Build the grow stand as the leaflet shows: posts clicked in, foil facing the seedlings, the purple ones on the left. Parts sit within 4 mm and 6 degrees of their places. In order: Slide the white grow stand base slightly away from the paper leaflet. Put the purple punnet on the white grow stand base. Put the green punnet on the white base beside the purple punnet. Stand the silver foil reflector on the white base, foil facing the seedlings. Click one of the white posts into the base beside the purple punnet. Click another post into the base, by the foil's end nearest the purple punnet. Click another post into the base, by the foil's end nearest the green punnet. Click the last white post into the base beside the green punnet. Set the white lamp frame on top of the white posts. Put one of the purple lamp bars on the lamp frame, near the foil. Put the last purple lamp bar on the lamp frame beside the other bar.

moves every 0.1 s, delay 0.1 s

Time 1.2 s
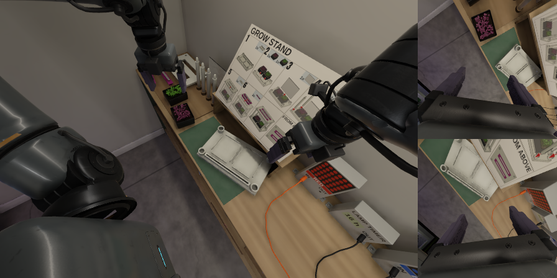C559 R550590292496600507599503514094e547508208 L466586351504600504599497488094e396510313 E557560

hold
B500503500
B500510500
B500520500
B500530500
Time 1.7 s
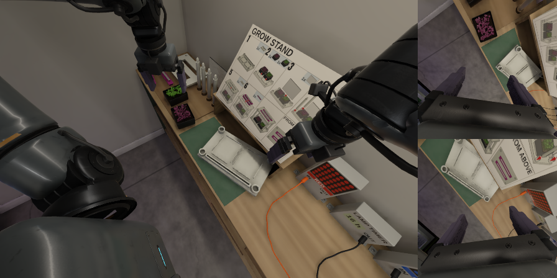C561 R550588288496600507599503512094e545507205 L467585348504600504599497486094e396509313 E557560

B500539500
B500547500
B499553499
B499558499
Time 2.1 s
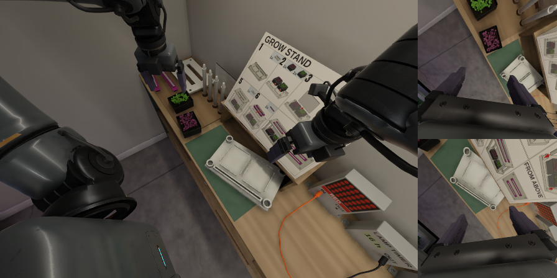C560 R546589296496600507599503515094e543508212 L461585353504600504599497489094e391510316 E557560

B500562500
B500565500
B500566499
B500566499
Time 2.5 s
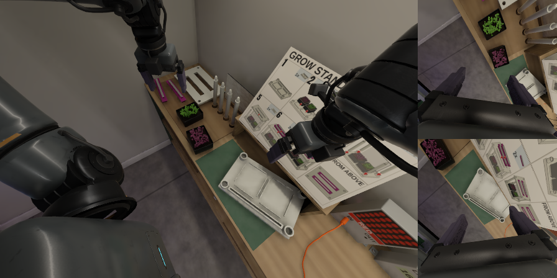C559 R543584296496600507599503515094e541503213 L458581354504600504599497489094e389505317 E557560

B500563500
B499559500
B499555500
B500549500
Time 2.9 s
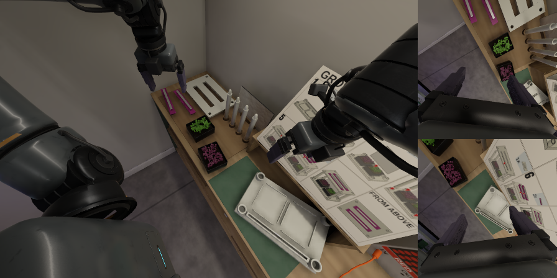C559 R548586294496600507599503515094e546505211 L463583352504600504599497489094e394507315 E557560

B500541500
B500533499
B500524499
B500515500
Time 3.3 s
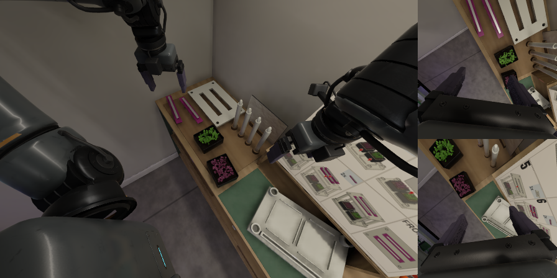C559 R549586292496600507599503514094e547505208 L465582350504600504599497489094e395507312 E557560

hold
hold
hold
hold
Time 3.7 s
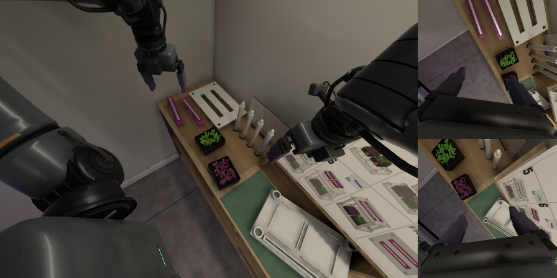C560 R553589287496600507599503515094e551507203 L468585344504600504599497490094e398510306 E557560

hold
hold
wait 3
R500501500e502497501 L500501500e499498503
Re504495501 Le499496504
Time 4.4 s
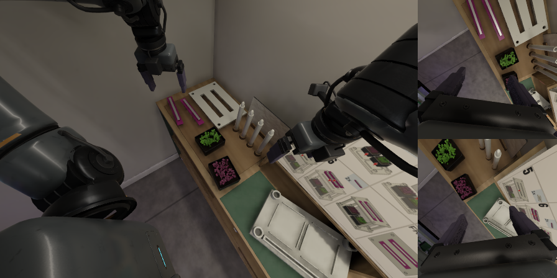C560 R552589287496600507599503516094e551507204 L467585344504600504599497490094e398509307 E557560

Re505494502 Le499494505
Re505494502 Le498494506
Re505492502 Le498493506
Re505491503 Le499492507
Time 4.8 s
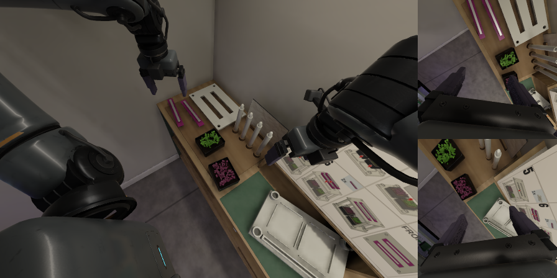C560 R551588285496600507599503516094e552503202 L466584342504600504599497490094e396506306 E557560

Re506491503 Le499491508
Re507490503 Le499490508
Re507489504 Le499489509
Re507489504 Le499489509
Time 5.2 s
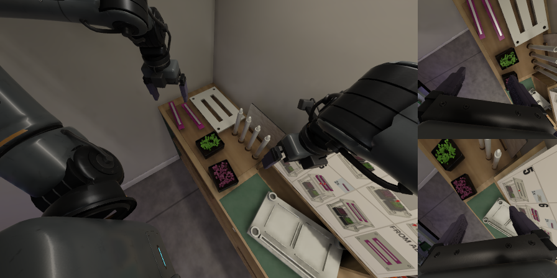C560 R553596293496600507599503516094e557506212 L468592350504600504599497490094e398509318 E557560

Re506489505 Le500489509
Re506489505 Le500488509
Re506489505 Le501488509
Re506489505 Le501489509
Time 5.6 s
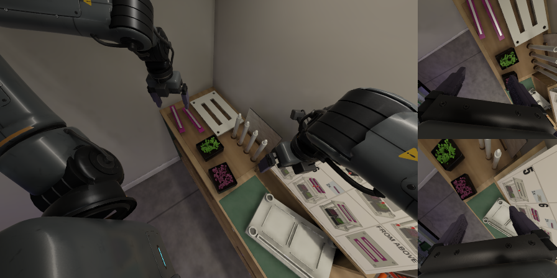C560 R552607286496600507599503514094e557512208 L468603345504600504599497488094e397515319 E557560

Re505490505 Le501488509
Re505490505 Le501488509
Re505490505 Le502489509
Re504490505 Le502489509
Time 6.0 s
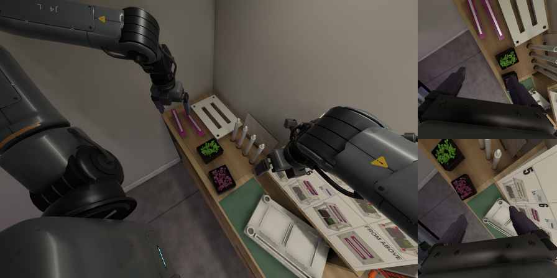C560 R549619288496600507599503515094e556520211 L464616346504600504599497489094e394522322 E557560

Re504490505 Le502489509
Re504491506 Le502489509
Re504491506 Le503489509
Re504491506 Le503489509
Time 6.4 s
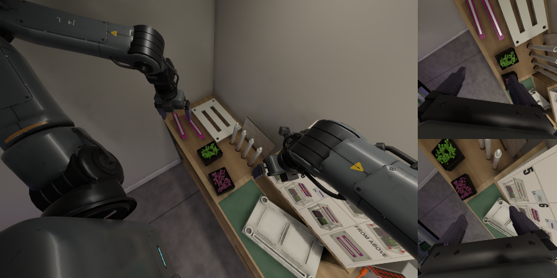C560 R549626288496600507599503514094e558523214 L465623346504600504599497488094e396524328 E557560

R500499500e503492504 L500499500e502491508
Re502494503 Le502494505
Re501495503 Le501495504
hold
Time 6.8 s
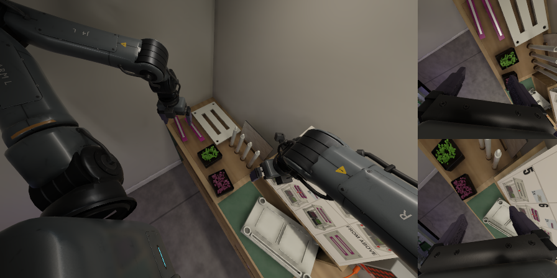C560 R553633289496600507599503515094e564527217 L468629346504600504599497490094e400527330 E557560

Re501497501 Le501497502
R500499500
hold
hold
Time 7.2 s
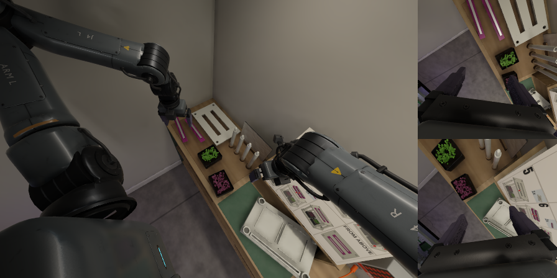C560 R549634289496600507599503514094e559527217 L464630347504600504599497488094e397528332 E557560

hold
E499500
E484504
E455511
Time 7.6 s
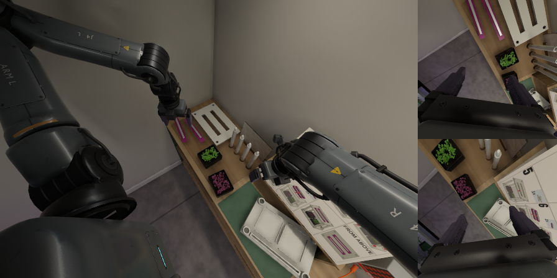C560 R549634289496600507599503514094e559527217 L464630347504600504599497488094e396528332 E556560

E422519
E397525
E390528
E402525
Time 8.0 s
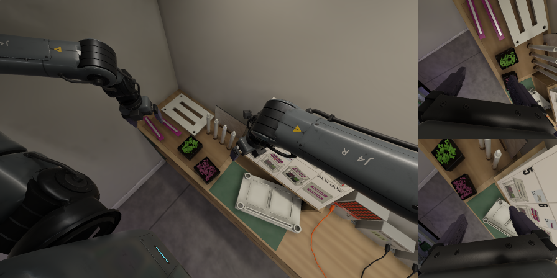C563 R535635304495600506591503540094e564528237 L438631337502600505599497516094e376529304 E534565

E431517
hold
hold
hold
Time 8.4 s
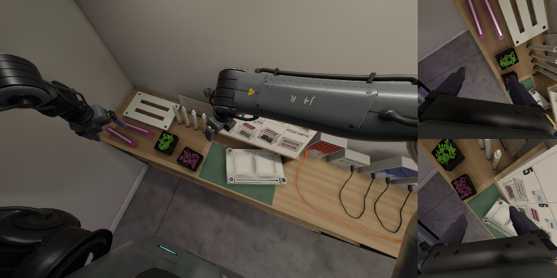C568 R505635317493600503570503571094e557529266 L403632313501600505586497551094e358529260 E520569

hold
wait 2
R501502499 L500501500500501500500
R507509497502503502500 L501510502502504501500
R514518494505506504500 L503522505504508503500
